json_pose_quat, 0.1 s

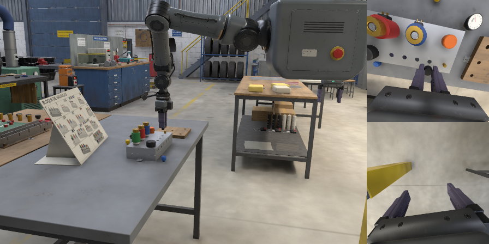R 519 -289 206, 0 0 -100, 0 100 0, 94. L 231 588 112, 0 -1 -100, 98 -17 0, 20. Base. Camera -1269 420 485, 97 5 -23, 5 -100 2
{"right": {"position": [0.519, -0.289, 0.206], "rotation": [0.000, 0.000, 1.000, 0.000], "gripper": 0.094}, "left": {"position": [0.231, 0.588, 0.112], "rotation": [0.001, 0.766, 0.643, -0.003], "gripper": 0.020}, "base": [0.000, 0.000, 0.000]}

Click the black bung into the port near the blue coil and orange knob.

{"right": {"position": [0.518, -0.289, 0.205]}, "left": {"position": [0.235, 0.589, 0.093], "rotation": [0.000, 0.766, 0.643, -0.001], "gripper": 0.011}}
